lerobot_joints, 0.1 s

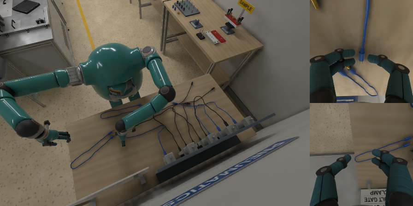R joints -17 105 45 116 108 -94 -58, 345 -421 176, 1 0 -100, 0 100 0, 50, tips 0 -34 146, 12 33 147, -12 33 147. L joints 112 23 -93 90 99 -62 -103, 412 -116 14, -3 -16 -99, 99 -17 0, 26, tips 0 22 129, 12 -21 130, -12 -21 130. Torso joints 448. Base. Camera 708 -23 974, -42 20 -88, 40 92 2
{"right_j1.pos": -16.5, "right_j2.pos": 104.9, "right_j3.pos": 45.1, "right_j4.pos": 115.7, "right_j5.pos": 107.7, "right_j6.pos": -93.5, "right_j7.pos": -58.5, "right_grip.pos": 39, "right_thumb_x.pos": 0.0, "right_thumb_y.pos": -33.8, "right_thumb_z.pos": 145.6, "right_index_x.pos": 11.5, "right_index_y.pos": 33.0, "right_index_z.pos": 146.6, "right_middle_x.pos": -11.5, "right_middle_y.pos": 33.1, "right_middle_z.pos": 146.6, "left_j1.pos": 112.3, "left_j2.pos": 23.3, "left_j3.pos": -93.4, "left_j4.pos": 89.8, "left_j5.pos": 99.0, "left_j6.pos": -61.5, "left_j7.pos": -102.6, "left_grip.pos": 21, "left_thumb_x.pos": 0.0, "left_thumb_y.pos": 22.0, "left_thumb_z.pos": 129.4, "left_index_x.pos": 11.5, "left_index_y.pos": -21.2, "left_index_z.pos": 130.1, "left_middle_x.pos": -11.5, "left_middle_y.pos": -21.0, "left_middle_z.pos": 130.3, "t1.pos": 448.2, "forward.pos": 0.0, "left.pos": 0.0, "turn_left.pos": 0.0}

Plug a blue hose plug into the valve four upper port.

{"right_j1.pos": -16.5, "right_j2.pos": 104.9, "right_j3.pos": 45.0, "right_j4.pos": 115.7, "right_j5.pos": 107.7, "right_j6.pos": -93.5, "right_j7.pos": -58.5, "right_grip.pos": 40, "right_thumb_x.pos": 0.0, "right_thumb_y.pos": -34.1, "right_thumb_z.pos": 145.6, "right_index_x.pos": 11.5, "right_index_y.pos": 33.4, "right_index_z.pos": 146.7, "right_middle_x.pos": -11.5, "right_middle_y.pos": 33.4, "right_middle_z.pos": 146.7, "left_j1.pos": 111.7, "left_j2.pos": 23.0, "left_j3.pos": -93.7, "left_j4.pos": 89.5, "left_j5.pos": 98.4, "left_j6.pos": -61.1, "left_j7.pos": -102.5, "left_grip.pos": 21, "left_thumb_x.pos": 0.0, "left_thumb_y.pos": 21.9, "left_thumb_z.pos": 129.4, "left_index_x.pos": 11.5, "left_index_y.pos": -21.5, "left_index_z.pos": 129.9, "left_middle_x.pos": -11.5, "left_middle_y.pos": -21.2, "left_middle_z.pos": 130.1, "t1.pos": 448.2, "forward.pos": 0.0, "left.pos": -0.1, "turn_left.pos": 0.0}
